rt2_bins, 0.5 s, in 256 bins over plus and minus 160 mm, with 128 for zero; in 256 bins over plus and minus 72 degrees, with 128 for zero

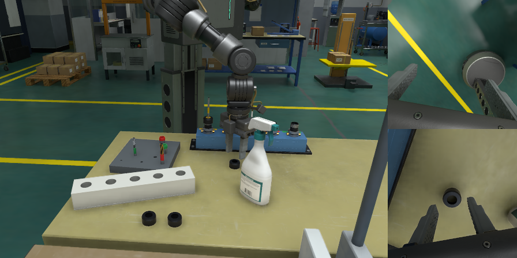R 584 -302 56, 0 0 -100, 100 0 0, 48. L 376 510 441, 0 0 -100, 0 -100 0, 110. Base. Camera 1182 -933 503, -73 56 -39, 61 79 0

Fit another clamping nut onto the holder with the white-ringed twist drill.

0 128 128 124 128 128 128 144 128 128 128 128 128 128 0 128 128 128
